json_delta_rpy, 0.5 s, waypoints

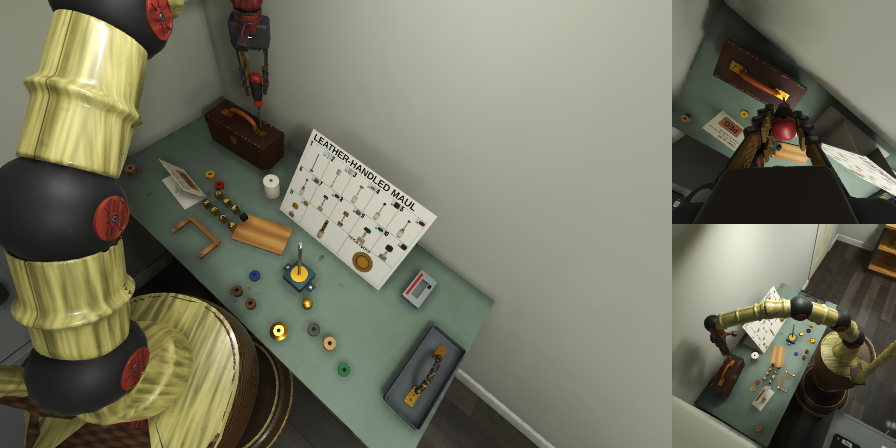R 773 35 305, 0 1 -100, 21 -98 -1, 31. Base. Camera 54 -276 886, 50 0 -87, 20 -97 12

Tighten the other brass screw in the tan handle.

{"arm": {"position": {"x": -2.2, "y": 0.9, "z": 0.2}, "rotation": {"roll": -0.1, "pitch": -0.2, "yaw": 65.0}, "grip": 0.16}}
